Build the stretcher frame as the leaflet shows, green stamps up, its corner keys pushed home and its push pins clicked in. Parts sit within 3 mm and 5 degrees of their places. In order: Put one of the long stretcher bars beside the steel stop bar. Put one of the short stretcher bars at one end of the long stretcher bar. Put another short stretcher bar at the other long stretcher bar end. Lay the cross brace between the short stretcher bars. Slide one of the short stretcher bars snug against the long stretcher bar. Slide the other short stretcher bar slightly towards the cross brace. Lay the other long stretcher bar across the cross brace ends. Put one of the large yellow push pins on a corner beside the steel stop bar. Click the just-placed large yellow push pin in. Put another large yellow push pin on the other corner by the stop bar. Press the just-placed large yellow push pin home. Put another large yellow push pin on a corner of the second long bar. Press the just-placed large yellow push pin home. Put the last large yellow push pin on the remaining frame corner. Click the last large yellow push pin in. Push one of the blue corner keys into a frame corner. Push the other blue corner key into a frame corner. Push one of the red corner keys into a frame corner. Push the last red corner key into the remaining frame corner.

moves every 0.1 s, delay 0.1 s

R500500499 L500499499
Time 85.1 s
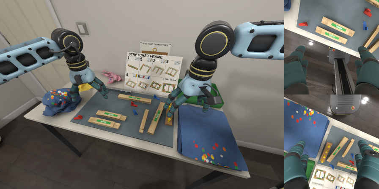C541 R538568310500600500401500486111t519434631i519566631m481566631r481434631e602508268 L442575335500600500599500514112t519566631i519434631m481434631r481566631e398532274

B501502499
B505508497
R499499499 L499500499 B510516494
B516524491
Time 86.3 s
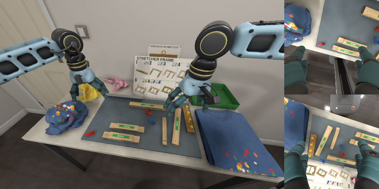C541 R538568310500600500401500486111t519434631i519566631m481566631r481434631e604508267 L442575335500600500599500514112t519566631i519434631m481434631r481566631e400532271

B537557478
B536555478
B534552479
B531549481
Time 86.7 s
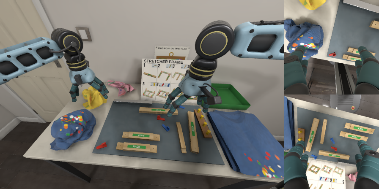C541 R538568310500600500401500486111t519434631i519566631m481566631r481434631e605508267 L442575335500600500599500514112t519566631i519434631m481434631r481566631e401532271

B528544483
B524538485
B520532488
B516525491
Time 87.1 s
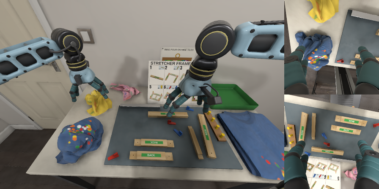C541 R538567309500600499401500486111t519434631i519566631m481566631r481434631e604508267 L442575335500600500599500514112t519566631i519434631m481434631r481566631e400532272

B511517493
B505508496
hold
hold
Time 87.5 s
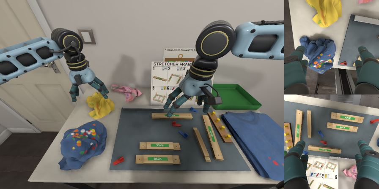C541 R538567309500600499401500486111t519434631i519566631m481566631r481434631e603508267 L442575335500600500599500514112t519566631i519434631m481434631r481566631e399532273

hold
hold
hold
hold
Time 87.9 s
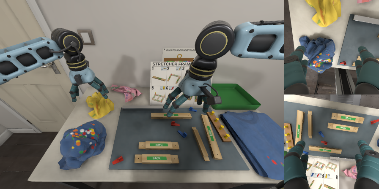C541 R538568310500600499401500486111t519434631i519566631m481566631r481434631e601508268 L442575335500600500599500514112t519566631i519434631m481434631r481566631e397532274

hold
hold
hold
hold
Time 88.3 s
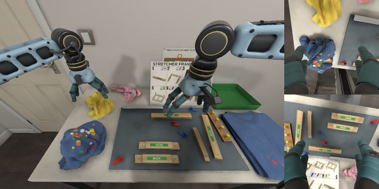C541 R538568310500600500401500486111t519434631i519566631m481566631r481434631e602508268 L442575335500600500599500514112t519566631i519434631m481434631r481566631e397532274

hold
Rt500512500i500488500m500488500r500512500 L493498494
L486497488
Rt500511499i500489499m500489499r500511499 L474494479
Rt500510499i500490499m500490499r500510499 L464493472
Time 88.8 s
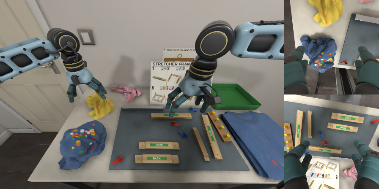C541 R538568310500600499401500486094t519445631i519556632m481556632r481444632e601508267 L439574333500600500599500514112t519566631i519434631m481434631r481566631e396532272

Rt500512500i500489500m500489500r500511500 L456491466
Rt500513500i500488500m500488500r500512500 L451491463
Rt500513500i500488500m500488500r500512500 L450490462
Rt500512500i500488500m500488500r500512500 L450490461
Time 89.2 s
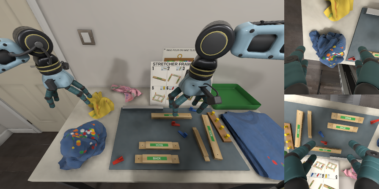C541 R538568310500600499401500486067t519460631i519543631m481543631r481457631e602508268 L425572322500600501599500514112t519566631i519434631m481434631r481566631e386534261

Rt500507500i500488500m500488500r500512500 L450490461
Rt500505500i500494500m500494500r500506500 L450490462
Rt500504500i500495500m500495500r500505500 L451490463
Rt500504499i500494499m500494499r500506499 L454491465
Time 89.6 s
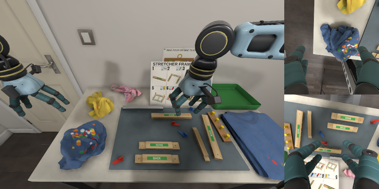C541 R538568310500600499401500486046t519469631i519532631m481532631r481468631e602508268 L408568310500600501599499514112t519566631i519434631m481434631r481566631e377538246

Rt500515496i500477494m500477494r500523494 L462492470
Rt500505500i500492499m500492499r500508499 L472494477
Rt500496501i500504501m500504501r500496501 L484496486
Rt500492502
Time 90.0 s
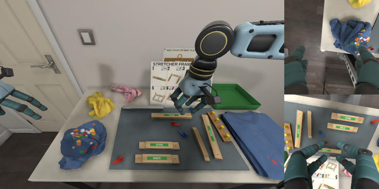C541 R538568310500600500401500486024t519478630i519519629m481519629r481481629e602508268 L396566301501600500599499514112t519566631i519434631m481434631r481566631e373542235

hold
hold
hold
hold
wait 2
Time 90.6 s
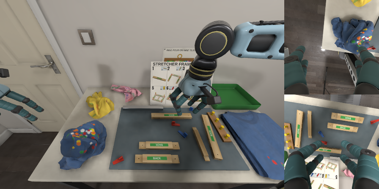C541 R538568310500600500401500486040t519472631i519528631m481528631r481472631e602508268 L395566300500600500599500514112t519566631i519434631m481434631r481566631e373542234

R501499498 L501499498
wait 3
R501500499
hold
hold
R502500499
R507499501501500500500
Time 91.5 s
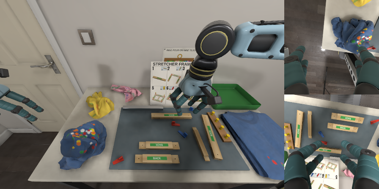C541 R538567310500600500401500486040t519472631i519528631m481528631r481472631e602508268 L395566300500600500599500514112t519566631i519434631m481434631r481566631e373542234

R516499504502500500500e508503492
R528499508503500500500e513506486
R539499511504500501500e519510480
R549501511504500501500e524517475
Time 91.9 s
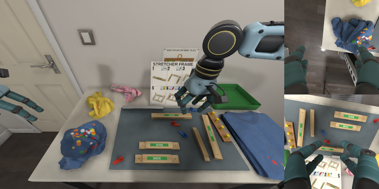C541 R544567312500600502401500486040t519472631i519528631m481528631r481472631e605509265 L395566300500600500599500514112t519566631i519434631m481434631r481566631e373542234

R556505510504498502500e528524472
R559512507503495503500e530532471
R557520504502491504500e530540474
R549529501501487504500e528548479
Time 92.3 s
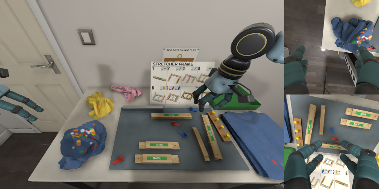C541 R562569315496600506402497483040t519472631i519528631m481528631r481472631e614517256 L395566300500600500599500514112t519566631i519434631m481434631r481566631e373542234

R536537499500481505500e524555487
R520543498500475506500e518559496
R502547499500469505500e512561508
R485547500500463504500e504558520
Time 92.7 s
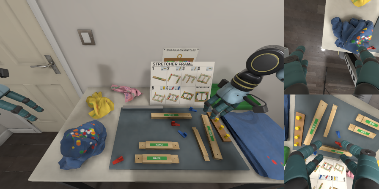C541 R573582316487599504408489462040t519472631i519528631m481528631r481472631e622535251 L395566300500600500599500514112t519566631i519434631m481434631r481566631e372542234

R470544501501458502500e497554532 Le501500501
R461539502502456500500e491547539
R455532502504455497500e485536543 Le500497499
R455525502505455495500e481526544
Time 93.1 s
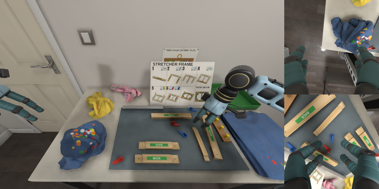C541 R564597316484599497436487424040t519472631i519528631m481528631r481472631e623553259 L395566300500600500599500514112t519566631i519434631m481434631r481566631e372542234

R459518501505458493500e480514542
R465514501505462492500e481507537
R472510500505468492500e481501532
R479507500504474493500e484500525
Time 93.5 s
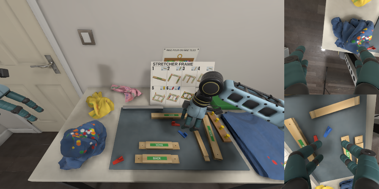C541 R550603317493600497478496402040t519472631i519528631m481528631r481472631e616560273 L395566300500600500599500514112t519566631i519434631m481434631r481566631e373542233

R486504500503482494500e489496518
R492502500502489496500e493499511
Re496499506
hold
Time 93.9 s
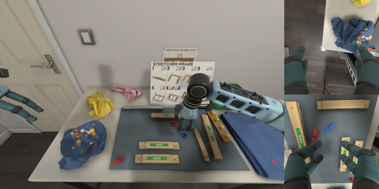C541 R546604317500600500499500400040t519472631i519528631m481528631r481472631e612559280 L395566300500600500599500514112t519566631i519434631m481434631r481566631e373542233

hold
hold
R501500507
R501500517
R500502533
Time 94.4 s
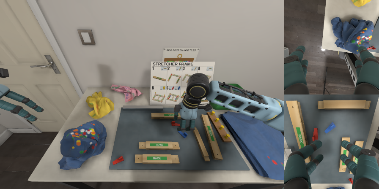C541 R546605318500600500500500400040t519472631i519528631m481528631r481472631e611559281 L395566300500600500599500514112t519566631i519434631m481434631r481566631e373542234

R500504546501500501500
R500509554
R501515557
R501525551
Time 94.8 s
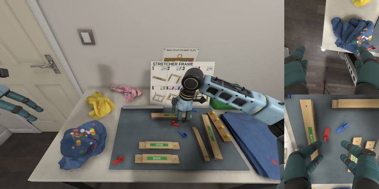C541 R546606331500600499500499400040t519472631i519528631m481528631r481472631e606561286 L395566300500600500599500514112t519566631i519434631m481434631r481566631e373542233

R501533541
R501535526
R501531512
R501519504
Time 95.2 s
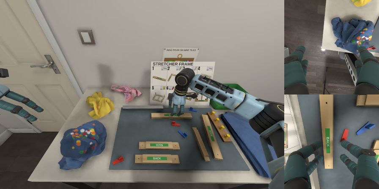C541 R546615346500600499500499400040t519472631i519528631m481528631r481472631e600565292 L395566300500600500599500514112t519566631i519434631m481434631r481566631e373542233

R501510500
hold
hold
hold
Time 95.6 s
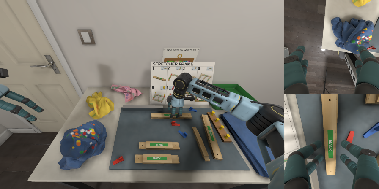C541 R546621347500600500500500400040t519472631i519528631m481528631r481472631e599567292 L395566300500600500599500514112t519566631i519434631m481434631r481566631e373542233

hold
R499507502
R498515504500500499500
R498520504
R499519502
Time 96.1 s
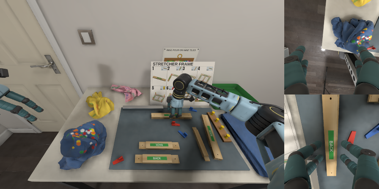C541 R546623348500600500500500400040t519472631i519528631m481528631r481472631e598567292 L395566300500600500599500514112t519566631i519434631m481434631r481566631e373542233

R500513502
R500506503
R501502504
R500501505
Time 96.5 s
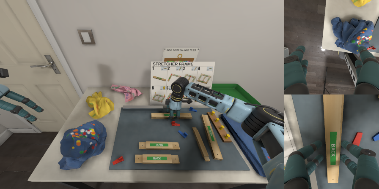C541 R545628349501600500500500400040t519472631i519528631m481528631r481472631e597569293 L395566300500600500599500514112t519566631i519434631m481434631r481566631e373542233

R500501502
R500501499
R501503497
R501506498e500499500
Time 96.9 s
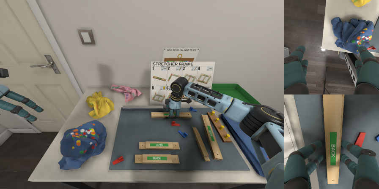C541 R545628350501600500500500400040t519472631i519529631m481529631r481472631e596569293 L395566300500600500599500514112t519566631i519434631m481434631r481566631e373542233

hold
hold
hold
Rt500505500i500495500m500495500r500505500
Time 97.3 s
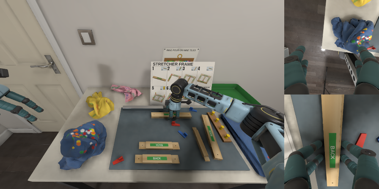C541 R545630350501600500500500400040t519472631i519529631m481529631r481472631e596569293 L395566300500600500599500514112t519566631i519434631m481434631r481566631e373542233

hold
Rt500505500i500495500m500495500r500505500
Rt500505500i500495500m500495500r500505500
Rt500500501i500499500m500499500r500502500
Rt500506498i500489497m500489497r500511497
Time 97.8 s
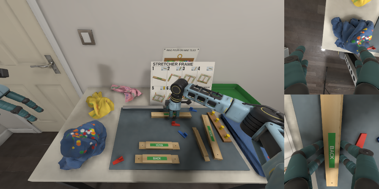C541 R545630350500600500500500400031t519477631i519524631m481524631r481477631e596569293 L395566300500600500599500514112t519566631i519434631m481434631r481566631e373542233

Rt500514495i500478492m500478492r500521492
Rt500520492i500470487m500470487r500529487
Rt500518493
hold
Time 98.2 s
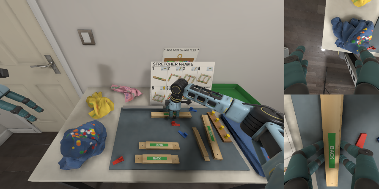C541 R545630350500600500500500400028t519479630i519523631m481523631r481479630e596569293 L395566300500600500599500514112t519566631i519434631m481434631r481566631e373542233

Rr500527488
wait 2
R498491498
R492483498
R476478498
R458480498
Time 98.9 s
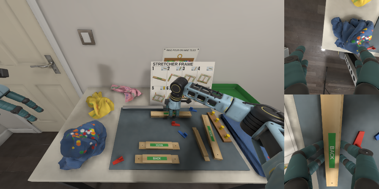C541 R544627350501600500500500400027t519479630i519523631m481523631r481479630e596569293 L395566300500600500599500514112t519566631i519434631m481434631r481566631e373542233

R444486497
R436492497
R432497496
R432500496
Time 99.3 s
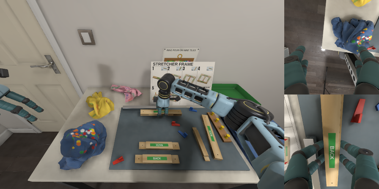C541 R525623349501600500500500400027t519479630i519523631m481523631r481479630e586569299 L395566300500600500599500514112t519566631i519434631m481434631r481566631e373542233

R436507496e449502514
R444514496
R461519497
R478520498
